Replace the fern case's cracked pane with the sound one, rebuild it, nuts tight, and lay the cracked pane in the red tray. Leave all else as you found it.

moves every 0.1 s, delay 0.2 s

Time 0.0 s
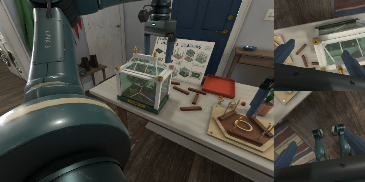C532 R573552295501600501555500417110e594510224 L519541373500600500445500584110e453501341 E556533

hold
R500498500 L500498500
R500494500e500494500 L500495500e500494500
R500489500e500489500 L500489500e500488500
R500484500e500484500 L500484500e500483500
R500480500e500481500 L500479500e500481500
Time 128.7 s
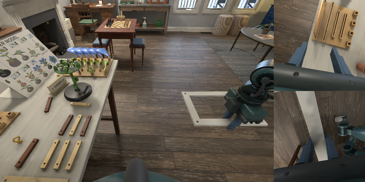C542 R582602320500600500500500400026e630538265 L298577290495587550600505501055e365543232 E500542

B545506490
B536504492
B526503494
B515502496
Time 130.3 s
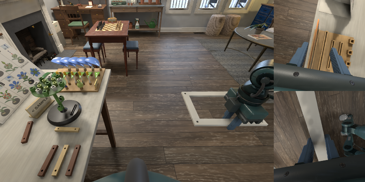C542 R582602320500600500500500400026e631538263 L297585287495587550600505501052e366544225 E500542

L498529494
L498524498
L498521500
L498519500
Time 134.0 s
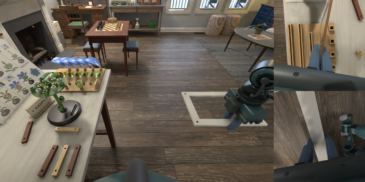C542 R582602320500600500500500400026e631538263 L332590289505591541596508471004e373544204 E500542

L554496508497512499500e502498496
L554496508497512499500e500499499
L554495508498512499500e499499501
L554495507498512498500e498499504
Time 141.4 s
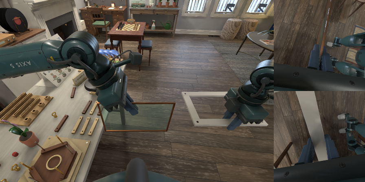C542 R582602320500600500500500400026e631538263 L500576313550587500501500400004e399540300 E500542

B500500502
B498500509
B496501520
R499498499 B493501532
B490502543
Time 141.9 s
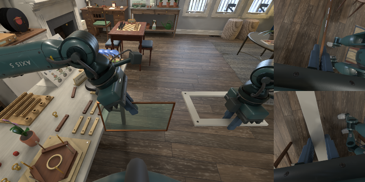C542 R582602320500600500500500400026e631538262 L500576313550587500501500400004e399540300 E500542

B487502552
B485502560
B484501567
B483502573
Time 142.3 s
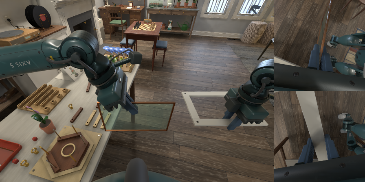C542 R582602320500600500500500400026e631538263 L500576313550587500501500400004e399540300 E500542

B482502576
B482502577
B482502576
B483502573
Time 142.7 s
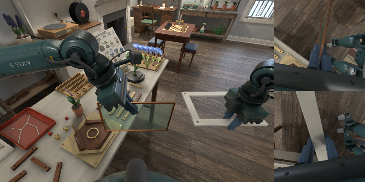C542 R582602320500600500501500400026e630538265 L500576313550587500501500400004e396540296 E500542

B484501569
B485501563
B487502555
B489502546
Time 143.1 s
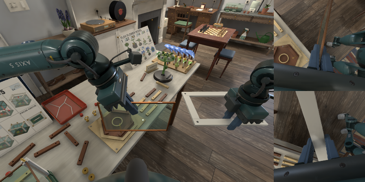C542 R582602320500600500501500400026e630538265 L500576313550587500501500400004e397540297 E500542

B491501536
B494501525
B497500513
B499500507
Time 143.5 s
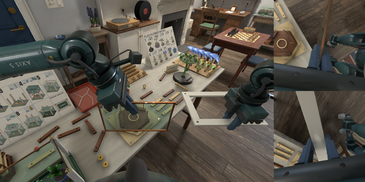C542 R582602320500600500501500400026e631538263 L500576313550587500501500400004e398540299 E500542

B499502511
B497505522
B494507534
B493509545
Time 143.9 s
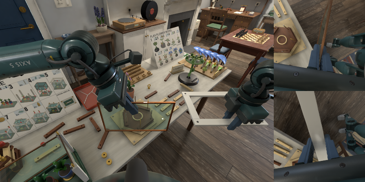C542 R582602320500600500500500400026e629539264 L500576313550587500501500400004e397540299 E500542

B491510555
B490511563
B489513568
B489514573
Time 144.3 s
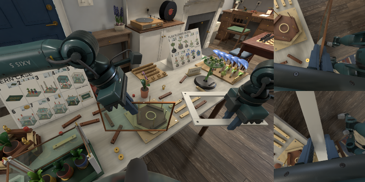C542 R582602320500600500500500400026e629538265 L500576313550587500501500400004e396540297 E500542

B488514576
B488514576
B488514575
B488513572
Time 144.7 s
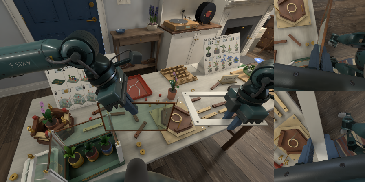C542 R582602320500600500501500400026e629538266 L500576313550587500501500400004e396540297 E500542

B489512567
B491511560
B492510552
B493508543
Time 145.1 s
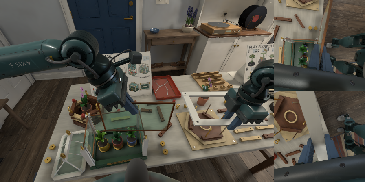C542 R582602320500600500501500400026e630538265 L500576313550587501501500400004e397540298 E500542

B495506532
B497504520
B499501509
hold
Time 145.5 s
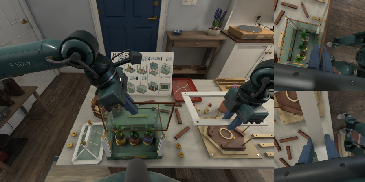C542 R582602320500600500501500400026e631538263 L500576313550587501501500400004e398540300 E500542

hold
hold
hold
L499504499
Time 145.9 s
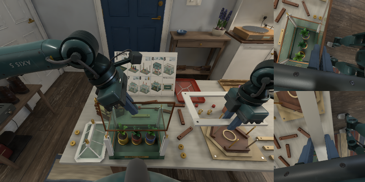C542 R582602320500600500500500400026e631538263 L500576313550587500501500400004e398540300 E500542

L500509498501500500500
L500511497501501499500
L499511497501501499500
L499512498
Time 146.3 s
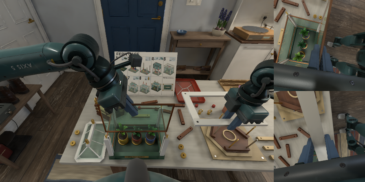C542 R582602320500600500500500400026e631538263 L500579313550587501501501400004e399541300 E500542

L499511499
L499511499
L499510500
L500506500
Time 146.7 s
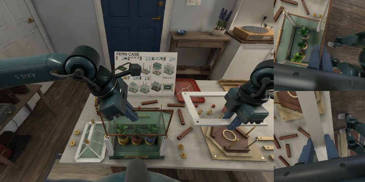C542 R582602320500600500500500400026e631538263 L500584312551586501500502400004e398544300 E500542

hold
hold
hold
L500498500501500500500
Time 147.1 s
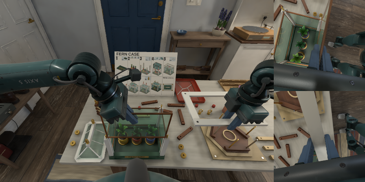C542 R582602320500600500500500400026e631538263 L500587312551586501500501400004e398546300 E500542

hold
hold
hold
L500501500
L501503500
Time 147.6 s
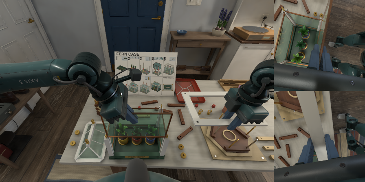C542 R582602320500600500500500400026e631538263 L500587312550586502500502400004e398546300 E500542

L501505500
L500505499
L499505499
L499504500
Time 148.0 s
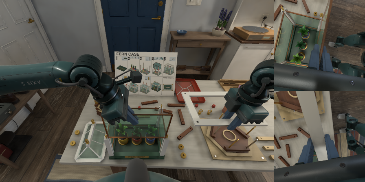C542 R582602320500600500500500400026e631538263 L500589312550586502500502400004e398547300 E500542

L500502500
hold
hold
hold
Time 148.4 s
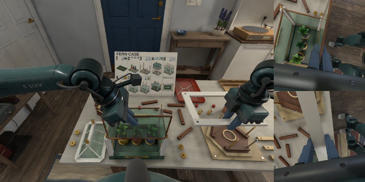C542 R582602320500600500500500400026e631538263 L500590312550586502500502400004e398548300 E500542

L499508499
L499518499
L499525499
L499527500
L499528499
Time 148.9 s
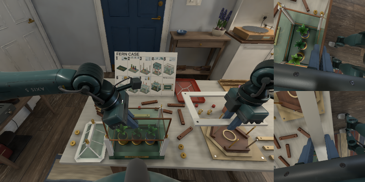C542 R582602320500600500500500400026e631538263 L500596312551586502500502400004e398551299 E500542

L499527499e501512498
L499527499e503510499
L500527499
L499527498
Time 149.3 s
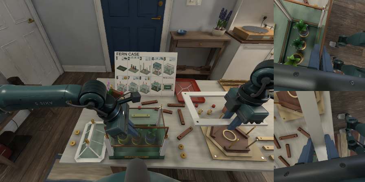C542 R582602320500600500500500400026e631538263 L500608312551586502500502400004e398557298 E500542

L499526498
L499521499
L499516499
L500511499
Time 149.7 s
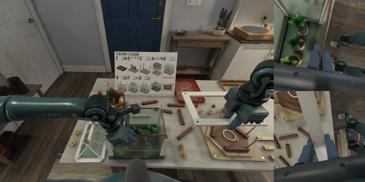C542 R582602320500600500500500400026e631538263 L500621312551586502500503400004e399563297 E500542

L500508499499500501500
L499504499
hold
hold
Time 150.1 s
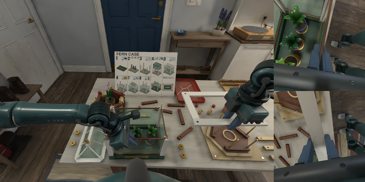C542 R582602320500600500500500400026e631538263 L501625312551586502500502400004e400565297 E500542

hold
L499502499499500501522
hold
L500502499
L500500499500500500500
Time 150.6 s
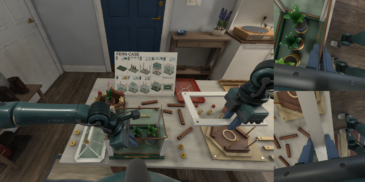C542 R582602320500600500500500400026e631538263 L500625312550586502500502400015e400565297 E500542

hold
hold
R498498500 L500494501
R494499499 L500483501
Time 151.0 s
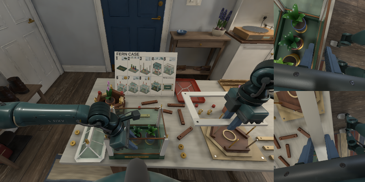C542 R582602320500600500500500400026e631538263 L500626312550586502500502400026e400565297 E500542

R490499499 L500473500500499500514
R490499499 L500468500499498500500e498482504
R490498500 L498471501496494501500
R489498500 L495478503493489502500
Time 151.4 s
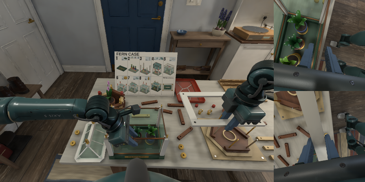C542 R579602319500600500500500400026e630538265 L500615312550586502502501400037e399560298 E500542

R486499499 L491487503492486503500
R483499499 L486494505492484503500
R481499499 L482498507492484503500
R480499499 L480501508492484503500
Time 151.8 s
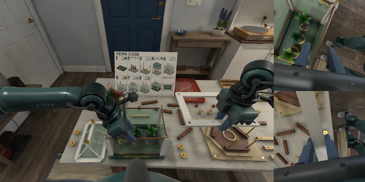C542 R573602319500600500500500400026e628538269 L496609314547588502522490403040e397556298 E500542

R481499499 L479502508492484503500
R481498499 L479503508492484503500
R481498499 L479503508493484503500
R481499499e491494514 L478502508493483503500
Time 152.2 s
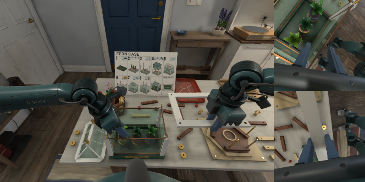C542 R565602318500600500500500400026e625537275 L487609317543590501545480413040e392555294 E500542

R481499499 L478502508493483503500
R481499499 L479502508493484503500
R480499499 L479502508493484503500
R480499499 L479502509493483503500
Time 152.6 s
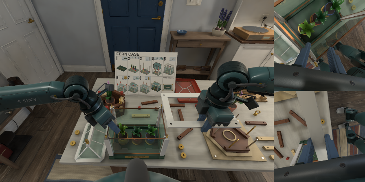C542 R556603318500600500500500400026e621535282 L478611321539592501566473430040e388554290 E500542

R480499498 L479502508494483503500
R481499498 L479502508494483504500
R481499499 L478502508494483504500
R481499500 L479503508494484503500e494495494
